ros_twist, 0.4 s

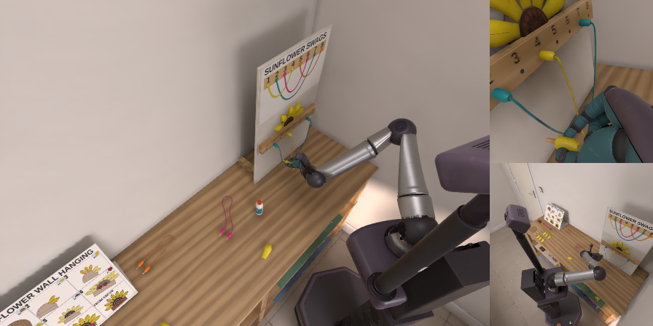R 560 261 1019, 52 52 -68, 71 -71 0, 4, tips 16 34 125, 15 60 126, 7 44 68, -10 41 61, -21 40 55. Base. Camera -227 632 2096, 60 -12 -79, -20 -98 -1

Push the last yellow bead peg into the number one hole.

twist: {linear: {x: 0.040, y: 0.120, z: 0.079}, angular: {x: 0.00, y: 0.00, z: -0.21}}
gripper: {position: 0.000}
thumb: {thumb_x: 0.000, thumb_y: 0.000, thumb_z: 0.000}
index: {index_x: 0.000, index_y: 0.000, index_z: 0.000}
middle: {middle_x: 0.000, middle_y: 0.000, middle_z: 0.000}
ring: {ring_x: 0.000, ring_y: 0.000, ring_z: 0.000}
little: {little_x: 0.000, little_y: 0.000, little_z: 0.000}
cmd_vel: {linear: {x: 0.000, y: 0.000}, angular: {z: 0.000}}
